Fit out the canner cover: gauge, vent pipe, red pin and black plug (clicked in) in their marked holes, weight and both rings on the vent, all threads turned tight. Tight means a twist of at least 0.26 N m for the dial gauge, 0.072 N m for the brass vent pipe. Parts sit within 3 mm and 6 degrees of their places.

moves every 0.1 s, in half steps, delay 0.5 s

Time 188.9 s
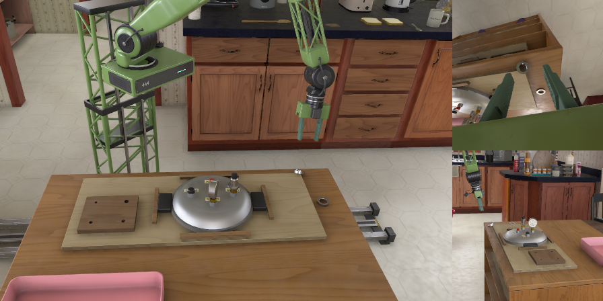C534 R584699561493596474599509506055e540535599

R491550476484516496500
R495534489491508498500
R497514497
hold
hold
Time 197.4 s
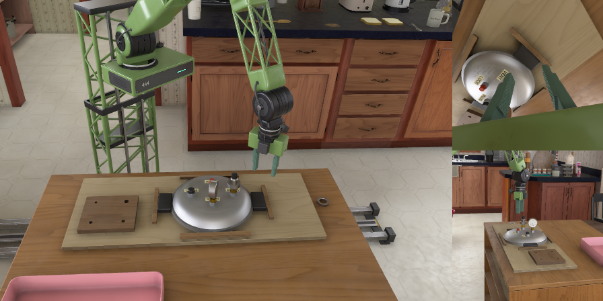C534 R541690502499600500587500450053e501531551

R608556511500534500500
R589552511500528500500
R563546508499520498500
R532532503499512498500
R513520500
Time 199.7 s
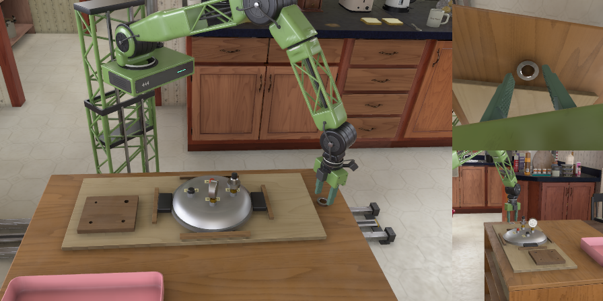C534 R593721508500600500546500411053e535569555

R500502500500500500460
R500500500500500500460
R500498500500500500460
R500500500500500500490
R500500500500500500490
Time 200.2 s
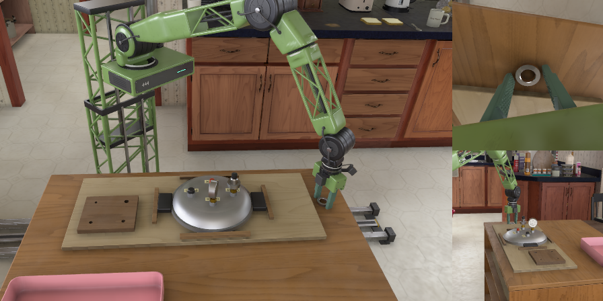C534 R593725508500600500546500411053e536572554

R500500500500500500490
hold
hold
hold
hold
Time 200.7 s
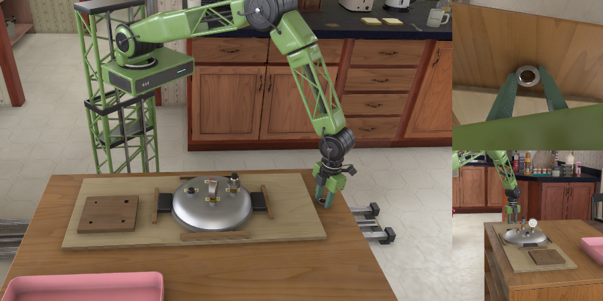C534 R593725508500600500546500411041e536572554

R498492501
R494484500
R479464498
R458446494
R426432491
R402430488
R389430486500500500500
R383430487
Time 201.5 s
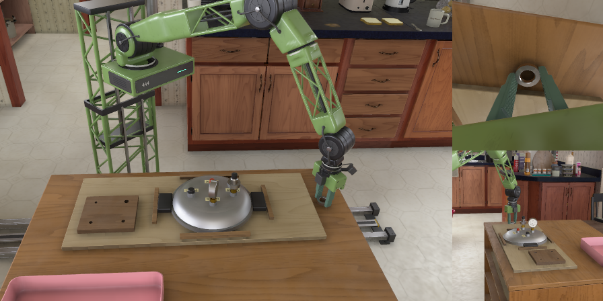C534 R593724508500600500546500411041e536571555

R383430487
R383430485
R383432485
R383434485
R383444487
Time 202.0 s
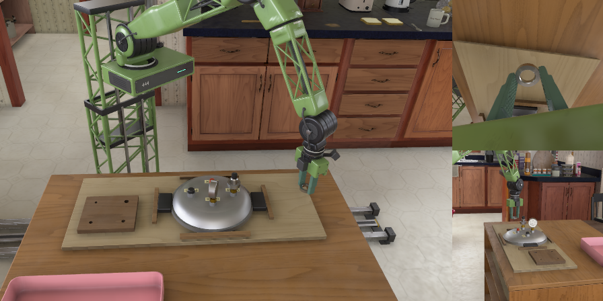C534 R573707505500600500546499411041e522551553

R385460487
R393480486
R409496488
R438508494
R467510495
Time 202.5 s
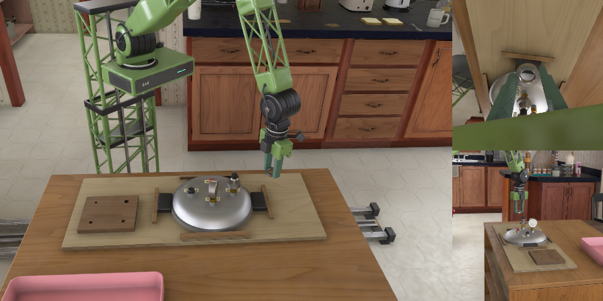C534 R538687501500600500546499411041e495526551

R487508498
hold
hold
hold
R502504499
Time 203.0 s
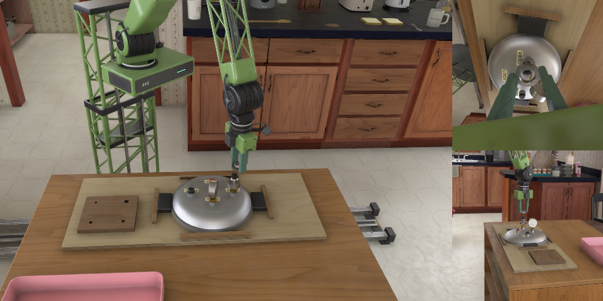C534 R516685499500600500546500411041e483522547

R502510499
R500522500
R500530500
R500536500
R501536502
R500534500
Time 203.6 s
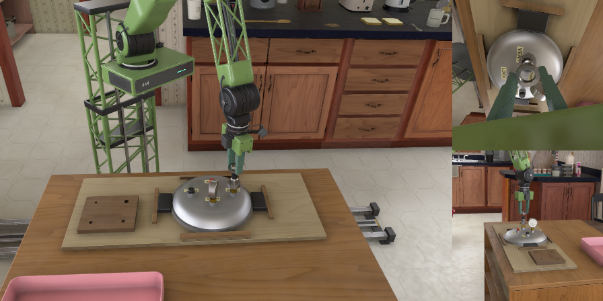C534 R515686498500600500546500411041e483522546

R500532500
R500522500
R500510500
R500502500
hold
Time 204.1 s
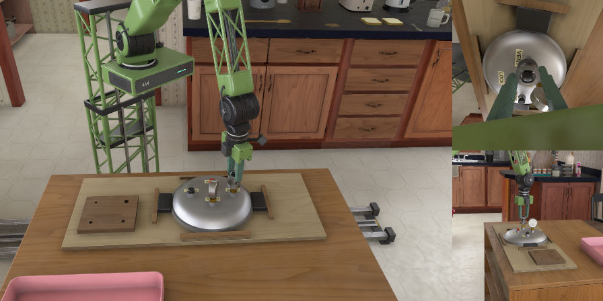C534 R515693498500600500546500411041e486527543

hold
R500500500500500500512
hold
hold
hold
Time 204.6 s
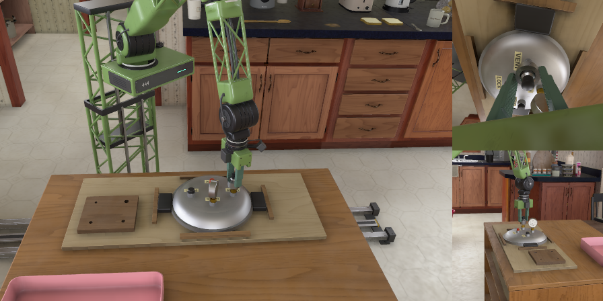C534 R515698498500600500546500411041e487531541

hold
hold
R500494500
R500482500
R500458500
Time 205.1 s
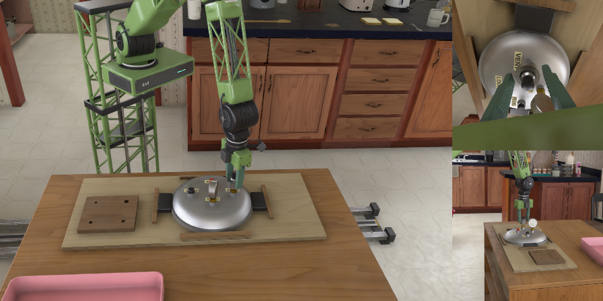C534 R515698498500600500546500411053e487531541

R500434500
R500418500
R500418500
R500434500
R501454502
R500478500
hold
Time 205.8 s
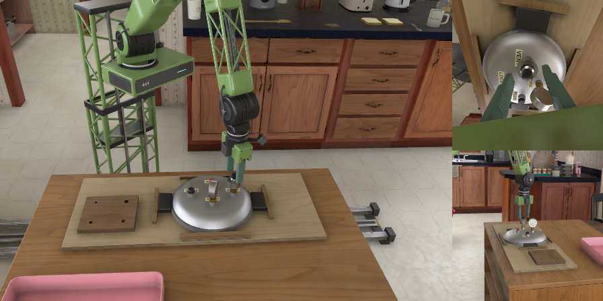C534 R515688498500600500546500411053e483522547

hold
hold
hold
hold
hold
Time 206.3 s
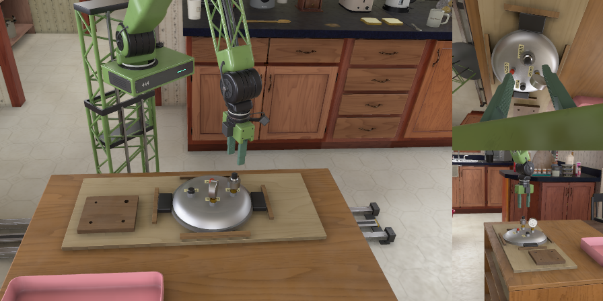C534 R515675498500600500546500411053e480515552

hold
hold
hold
hold
hold
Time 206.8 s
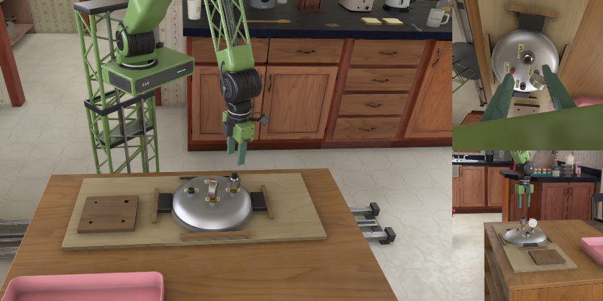C534 R515675498500600500546500411053e480515552

hold
hold
hold
hold
hold
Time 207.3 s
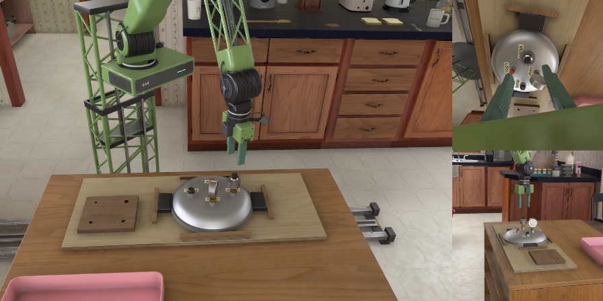C534 R515675498500600500546500411053e480515552

done
